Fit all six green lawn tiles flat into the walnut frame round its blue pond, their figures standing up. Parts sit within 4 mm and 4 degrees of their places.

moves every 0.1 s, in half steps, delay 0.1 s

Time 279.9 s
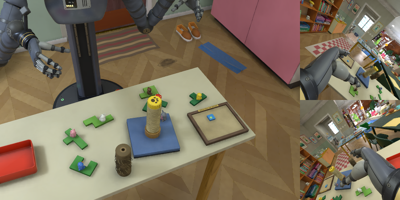C547 R429673459595530492494491401096t515488623i521606624m504606625r487607622l472604602e337719517 L546679556463525411408500538096t515512623i521394624m504394625r487393622l472396602e501737617

hold
B499500496
B498500484
B495500468
R496500501 L498498499 B493500452
R494500501 B491500441
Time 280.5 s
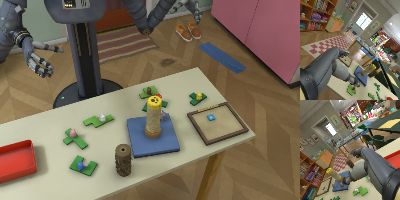C547 R420673459594531486488491401096t515488623i521606624m504606625r487607622l472604602e333719521 L543680549457525413410500544096t515512623i521394624m504394625r487393622l472396602e502737614

L498498499 B490501434
B489501430
B489501430
B490501434
B491501442
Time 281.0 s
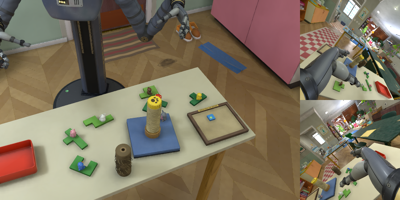C547 R383673468588530463463491407096t515488623i521606624m504606625r487607622l472604602e316719549 L525679524437525427424500565096t515512623i521394624m504394625r487393622l472396602e502737597

B493500453
B495500467
L502502501 B497500482
R503500497
L502500501
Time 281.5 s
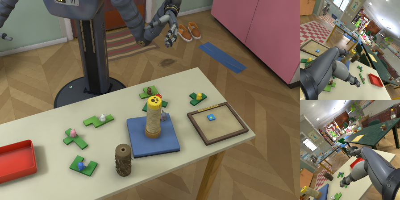C547 R365673477582530451451491413096t515488623i521606624m504606625r487607622l472604602e308719569 L513679513428525436434500575096t515512623i521394624m504394625r487393622l472396602e499737587

hold
R500500500
hold
hold
hold
hold
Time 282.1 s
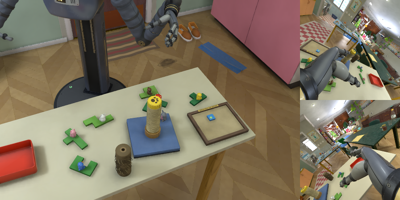C547 R366673476582530451452491413096t515488623i521606624m504606625r487607622l472604602e308719569 L514679513428525436433500575096t515512623i521394624m504394625r487393622l472396602e500737587

Lr500502500
Li501500500m501500500r500520501l501508504
Li502500500r501552487l503537506
Li502500500m502500500r502562458l507561486
Lr502542447l506554460
Lr502515460l505527455
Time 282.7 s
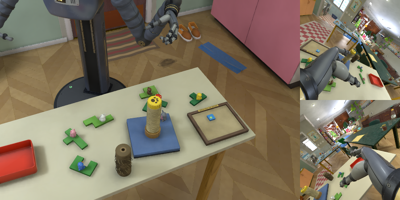C547 R366673476582530451452491413096t515488623i521606624m504606625r487607622l472604602e308719569 L514679513428525436433500575096t515512623i523395624m506394625r489455595l476448600e500737587

Lr501502486l501504473
Lr500500498l500500491
L500500498t500496501i501507501m500504500r500500497l500499495
L497500488501500498500t500488501i501515501m500512500
L492500475503498495500t500489501i500514501m500512500
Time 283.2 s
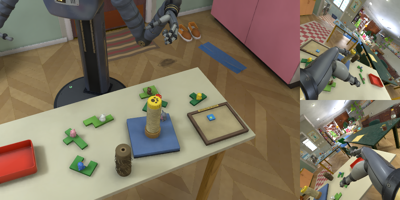C547 R366673476582530451452491413096t515488623i521606624m504606625r487607622l472604602e308719569 L514679512428526436433500575096t515510624i524399625m506396625r490460568l479461561e500737587

L483508446508496490500t500487500i500511500m500512500l500500499
L473520420511496485500t500488500i500511500m500512500
L464536410512496483500t500487500i500511500m500512500
L459550413512496483500t500487500i500511500m500512500
L455560422512496481500t500489500i500505500m500511500
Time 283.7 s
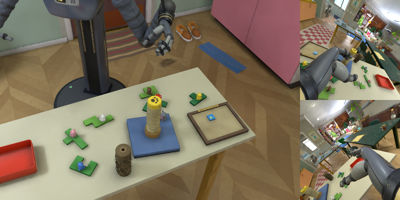C547 R366673476582530451451491413096t515488623i521606624m504606625r487607622l472604602e308719569 L507686494433539437432501573057t515490624i524419626m506416625r490460566l478461559e503735583

L453566429512494481500t500497500i500505500m500505500
L447570432512494483500t500498500m500504500
L444570435512494483500t500498500
L438570438512496483500t501486498i499507499m500508498r500499498l501500498
L433570444513496485500t500496499i500502499m500502499r500499500l501500500
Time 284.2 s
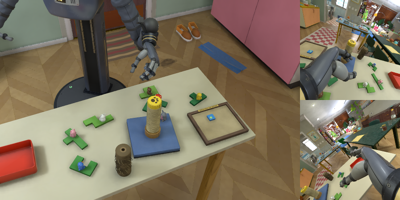C547 R366673476582530451451491413096t515488623i521606624m504606625r487607622l472604602e308719569 L492706474445558440429505570037t515479624i524427625m506427625r490460566l479461559e497738576

L429568451513496485500t500501500i500499500m500499500
L426568456512494483500t499506501r500500501l500500501
L422566459512494483500
L420564463513496485500
L417558468515496484500e470502468
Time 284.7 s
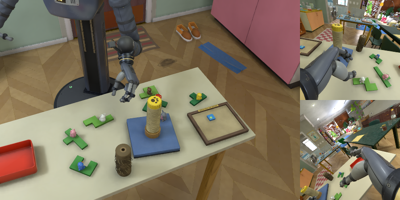C547 R366673476582530451451491413096t515488623i521606624m504606625r487607622l472604602e308719569 L472725462457573446427507568039t515480624i524426625m506426625r490460566l479461559e483742569

L417550472513496485500e476498467
L440534481508498490500e476500475
L463520490505498495500e492498481
L483508498
hold
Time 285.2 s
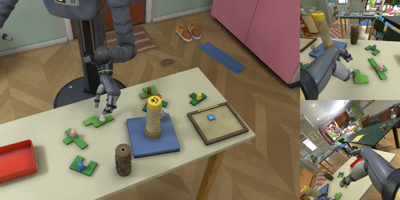C547 R366673476582530451451491413096t515488623i521606624m504606625r487607622l472604602e308719569 L458734457465580451426509567039t515480624i524426625m506426625r490460566l479461559e480741563

hold
hold
L502510500502502500500
L502520500
L503532497
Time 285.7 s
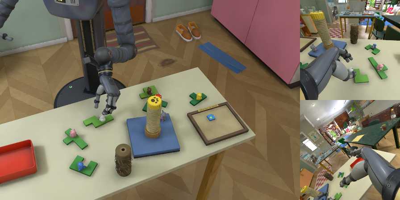C547 R366673476582530451452491413096t515488623i521606624m504606625r487607622l472604602e308719569 L458736458464580452427508567039t515480624i524426625m506426625r490460566l479461559e480741564

L503538497t500499500
L502536500t500494500i500503500m500502500
L502532500t500496500m500503500
L502522500i500502500m500501500
L502516500t500493498i500504499m500503499r500500498l500500499
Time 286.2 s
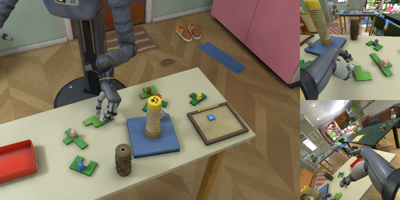C547 R366673476582530451452491413096t515488623i521606624m504606625r487607622l472604602e308719569 L458744457464580452427508567033t515476624i524429625m506428625r490460566l479461559e480742567

Lt500499500i500501500m501500500r499500500l500501500
L500502500t500495499i500503500m500502500r500500499l500500499
Lt501492498i500504499m500504499r500500497l500500497
Lt500498500i500505500m500506500r500500501l500500501
Lt500500501m500509501
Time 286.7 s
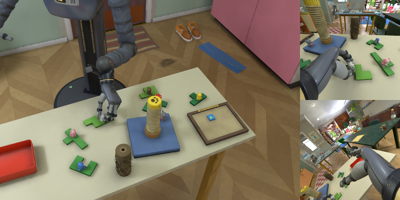C547 R366673476582530451452491413096t515488623i521606624m504606625r487607622l472604602e308719569 L459746457464580452427508567021t516469623i524433625m506432624r490460563l478461557e480742568

Lt499502502i500502501m500503501
Lt500499501i500504500m500499500
Lt500499500i500501500m500501500
Lt500495498i500502499m500504499r500500499l501500499
Lt501491497i499503498m500507498r500500497l501500497
Lt500493498i499503499m500505498
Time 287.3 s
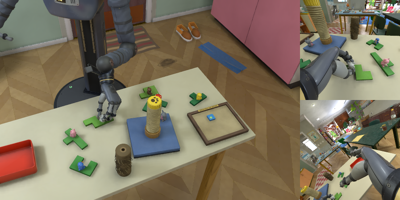C547 R366673476582530451452491413096t515488623i521606624m504606625r487607622l472604602e308719569 L459746457464580452427508567018t515470624i524437625m506436625r490460566l479461559e480742568

Lt500493498m500505498r500500497l501500497
Lr500500497l501499497
hold
Lt500492498i500503499m499505498r500500497l500500498
Lm499506498r500499497l500500498
L500494500l500500498
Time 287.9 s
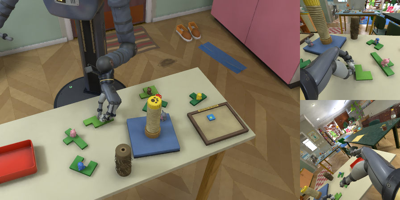C547 R366673476582530451452491413096t515488623i521606624m504606625r487607622l472604602e308719569 L459746457464580452427508567017t515469624i523438625m506437625r490460561l479460555e480742568

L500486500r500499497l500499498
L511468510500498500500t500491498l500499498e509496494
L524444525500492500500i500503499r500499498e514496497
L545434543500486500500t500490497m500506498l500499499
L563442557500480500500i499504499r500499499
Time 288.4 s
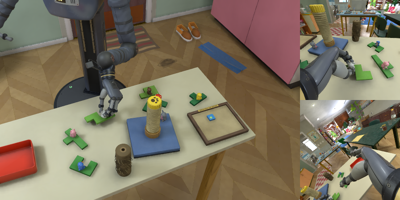C547 R366673476582530451452491413096t515488623i521606624m504606625r487607622l472604602e308719569 L461739459466580451425508565016t515469624i523438625m506437625r490459557l478459552e481742567

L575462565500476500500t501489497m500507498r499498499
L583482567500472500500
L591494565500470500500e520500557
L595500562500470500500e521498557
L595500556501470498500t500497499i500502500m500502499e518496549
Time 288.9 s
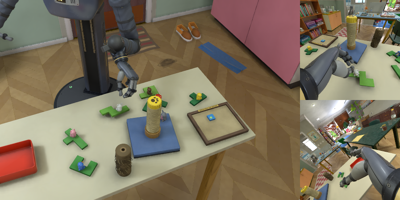C547 R366673476582530451452491413096t515488623i521606624m504606625r487607622l472604602e308719569 L482730476478580444412508546003t516460622i523442624m506443623r490457556l478459551e486742578

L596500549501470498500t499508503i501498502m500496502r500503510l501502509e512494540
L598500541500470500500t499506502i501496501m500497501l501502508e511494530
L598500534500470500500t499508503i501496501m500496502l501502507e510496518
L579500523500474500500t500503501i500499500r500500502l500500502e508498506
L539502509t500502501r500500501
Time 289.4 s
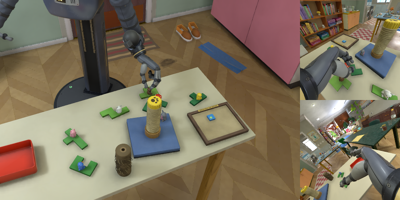C547 R366673476582530451452491413096t515488623i521606624m504606625r487607622l472604602e308719569 L509730489494580440402508520010t515465623i523439625m506441624r490460565l479461559e489741589

hold
hold
L504500501500496500500t500502500i500498500m500497500
L515500501500492500500t500511500i500490500m500489500
L529500501500484500500t500514500i500487500m500486500
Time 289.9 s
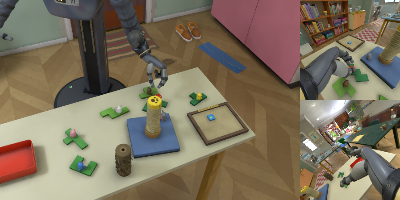C547 R366673476582530451452491413096t515488623i521606624m504606625r487607622l472604602e308719569 L515730490499580440401508513014t515468624i523438625m506438625r490460566l478461560e490741588

L544500502500474500500
L554502502500466500500
L558504501500464500500e498502464
L560506500500464500500e502500463
L560506502500464498500e501498461
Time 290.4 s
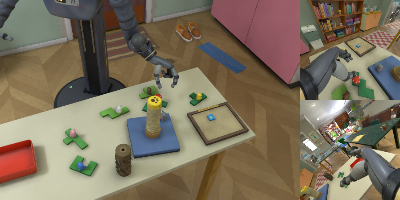C547 R366673476582530451452491413096t515488623i521606624m504606625r487607622l472604602e308719569 L527730490513580441401508489040t515481624i523426625m506426625r490460566l478461560e488741582

L560504502500464498500e502496456
L560504500500462500500e504494454
L560506500500462500500
L560506500502464500500
L560506500502464500500
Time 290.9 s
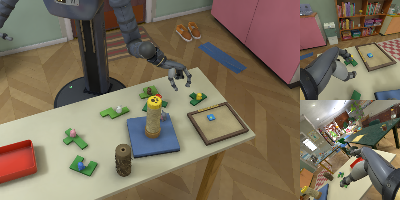C547 R366673476582530451452491413096t515488623i521606624m504606625r487607622l472604602e308719569 L546732491534580450412508453040t515481624i523426625m506425625r490460566l478461560e489740567

L560504500500464498500
L557504499500466498500e518482455
L551504500500470500500
L535502502500478500500
L518500500500488500500
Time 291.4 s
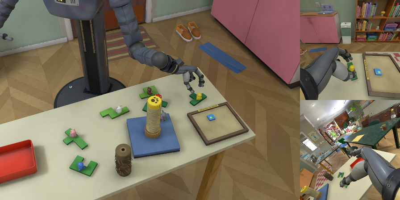C547 R366673476582530451452491413096t515488623i521606624m504606625r487607622l472604602e308719569 L562734492548580463431508429040t515481624i523426625m506425625r490460566l478461560e493736556

hold
hold
hold
L500512500
L502524501
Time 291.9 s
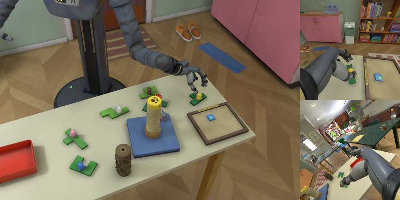C547 R366673476582530451452491413096t515488623i521606624m504606625r487607622l472604602e308719569 L564733492549580465433508426040t515481624i523426625m506425625r490460566l478461560e493735555

L502534501
L502538501t500498500i500502500m500502500
L500538502t500495500i500501500
L500534502t500497500i500502500m500503500
L502524501t500498500i500501500m500501500
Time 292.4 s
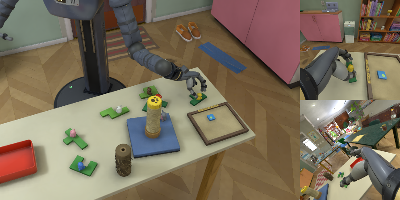C547 R366673476582530451452491413096t515488623i521606624m504606625r487607622l472604602e308719569 L564743492549580465433508426036t515478624i523427625m506427625r490460566l478461560e490737558

L502516501t500494499i500503500m500503499r500500499l501500499
L500508502t500499500i500499500m501500500r501500500l501500500
Lt500495499i500501500m500503499r500500499l500500499
Lt500502501i500501501m500501501r500500501l500500501
Lt500498500i500501500m500501500r499500500l500501500
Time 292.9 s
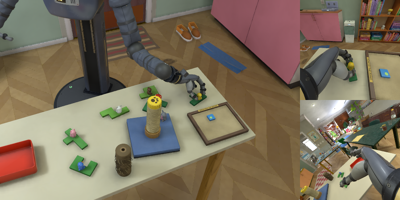C547 R366673476582530451452491413096t515488623i521606624m504606625r487607622l472604602e308719569 L564746492549580465433508426030t515474624i523429626m506430625r490460566l479461559e490737559

Lt500500501i500502500m500502501r500500501l500500501
Lt500496500i500506500m500505500
Lt500496500i500510500
Lt500495500i500505500m500505500
Lt500500499i500503500m500501500
Lt500495499m500503499r500500499l501500499
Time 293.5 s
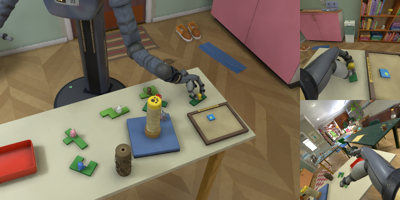C547 R366673476582530451452491413096t515488623i521606624m504606625r487607622l472604602e308719569 L564746492549580465433508426022t515472625i523437626m506434626r490460566l478461560e490737559

Lt501490497i500503499m500505498r500500497l501500497
Lt501486496i499505498m500506497
Lr500500497l501500497
Li499505498m500508497r500500497l501500497
Lr500500497
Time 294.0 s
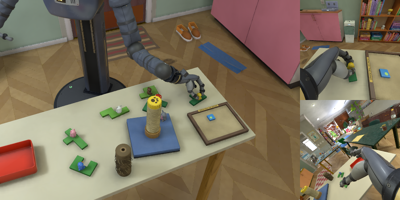C547 R366673476582530451452491413096t515488623i521606624m504606625r487607622l472604602e308719569 L564746492549580465433508426019t516470624i523438625m506434625r490460562l479461556e490737559

Lr500500497l500500498
L500498500t500488497r500500497l500500498
L500492500
L500480500r500499498l500499498e510496500
L501462496500506500500
L500448492500512500500
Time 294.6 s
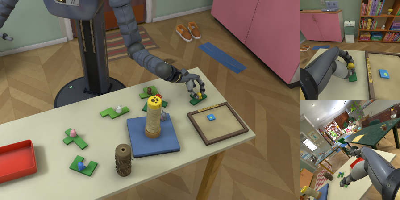C547 R366673476582530451452491413096t515488623i521606624m504606625r487607622l472604602e308719569 L564743492549580464432508427019t515470624i523439625m507434625r490460558l479460553e492737559

L500452484500522500500t501488497i500504499r500499499l500499499
L501468477500532500500
L503484477500536500500
L503496477500536500500r499499499l500499499
L502500475500538498500e523498529
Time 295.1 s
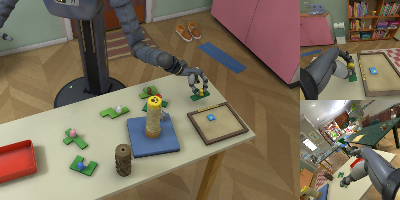C547 R366673476582530451452491413096t515488623i521606624m504606625r487607622l472604602e308719569 L564735487539580455418508444018t515470624i524439625m507434625r490459557l478459552e495736560

L502500475500538498500e528496530
L502498475500536500500e527494527
L504500474500536500500
L504500472500538500500
L502500473500538500500
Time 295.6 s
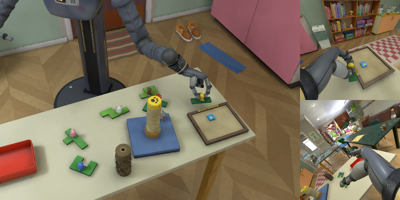C547 R366673476582530451452491413096t515488623i521606624m504606625r487607622l472604602e308719569 L565735479522580444404509475018t515470624i524439625m507434625r490458556l478458551e502735568

L504498474500536500500
L504500474500536500500
L502498473500536500500
L502500473500536500500
L504498472500538500500t502488497m499509497r500499499e542472515
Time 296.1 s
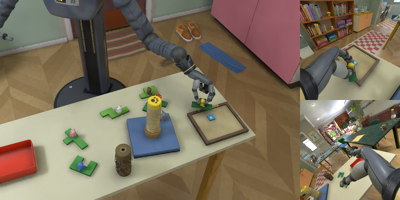C547 R366673476582530451452491413096t515488623i521606624m504606625r487607622l472604602e308719569 L564735471500580440401509513018t515470624i524439625m507434625r490458556l478458551e512730572

L504500472500538500500e546468512
L504498472500536500500
L502500473500536500500
L501498471500536500500
L502500473500536500500
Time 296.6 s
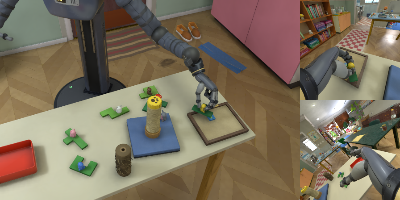C547 R366673476582530451452491413096t515488623i521606624m504606625r487607622l472604602e308719569 L564735463479581445412509546018t516470624i524439625m506435625r490457556l478458551e523720573

L502498473498538500500
L501500471498538500500
L503498470500536500500
L503498470500536500500
L501500471500534498500
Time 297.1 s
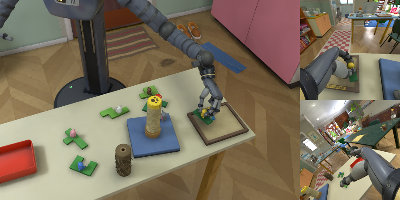C547 R366673476582530451452491413096t515488623i521606624m504606625r487607622l472604602e308719569 L565735456463581453430509571018t516470624i524439625m506435625r490457556l478458551e530712567

L500504475500532498500
L500502484498522500500
L500500492498512500500
L499500496
hold
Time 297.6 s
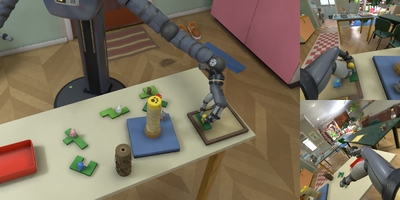C547 R366673476582530451451491413096t515488623i521606624m504606625r487607622l472604602e308719569 L565735451453580463449510586018t516470624i524439625m506435625r490457556l478458551e531705555

hold
L501512498504502493500
L503524495507504488500
L503524495506504492500
L500518498
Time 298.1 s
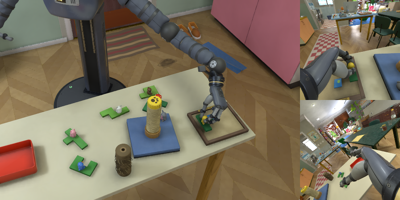C547 R366673476582530451452491413096t515488623i521606624m504606625r487607622l472604602e308719569 L565739450457584467452510587018t516470624i524439625m506435625r490457556l478458551e530704553

L500514500t500488497i499503500
L500512502
L499510502
L497510505
L497508505
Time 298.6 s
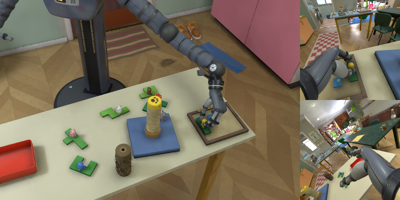C547 R366673476582530451452491413096t515488623i521606624m504606625r487607622l472604602e308719569 L565742450457584467452509587018t516470624i524438626m506435625r490457556l478458551e530705552

L499506502
L500504500
hold
L498502500
hold
